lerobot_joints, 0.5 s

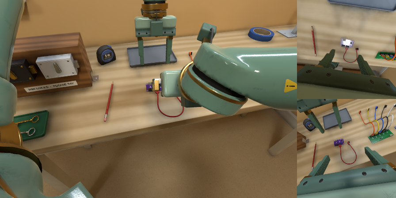R joints 131 -3 -103 105 -136 64 -115, 492 183 115, 51 49 -71, 69 -72 0, 110. L joints -36 133 49 85 161 -101 101, 557 310 105, -18 -19 -97, 70 -71 0, 70. Torso joints 155. Camera 216 51 384, 52 44 -73, 64 -77 0
{"right_j1.pos": 131.3, "right_j2.pos": -3.4, "right_j3.pos": -103.0, "right_j4.pos": 105.3, "right_j5.pos": -135.8, "right_j6.pos": 64.2, "right_j7.pos": -115.3, "right_grip.pos": 100, "left_j1.pos": -36.2, "left_j2.pos": 132.9, "left_j3.pos": 48.6, "left_j4.pos": 85.5, "left_j5.pos": 160.6, "left_j6.pos": -101.2, "left_j7.pos": 101.2, "left_grip.pos": 64, "t1.pos": 155.3}

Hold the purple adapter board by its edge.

{"right_j1.pos": 131.4, "right_j2.pos": -3.4, "right_j3.pos": -102.9, "right_j4.pos": 105.3, "right_j5.pos": -135.7, "right_j6.pos": 64.2, "right_j7.pos": -115.3, "right_grip.pos": 100, "left_j1.pos": -44.8, "left_j2.pos": 130.8, "left_j3.pos": 49.4, "left_j4.pos": 90.5, "left_j5.pos": 149.4, "left_j6.pos": -89.2, "left_j7.pos": 98.5, "left_grip.pos": 62, "t1.pos": 154.7}
